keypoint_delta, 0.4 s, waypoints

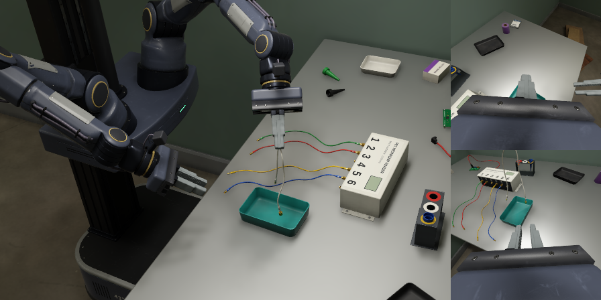R -158 1032 1134, 82 58 -4, -5 0 -100, 17. L 28 938 1152, -2 64 -77, -100 0 2, 0. Camera 1179, -6 63 77, 100 10 0

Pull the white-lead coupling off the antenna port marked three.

R500500500 L500499500501502501501502501
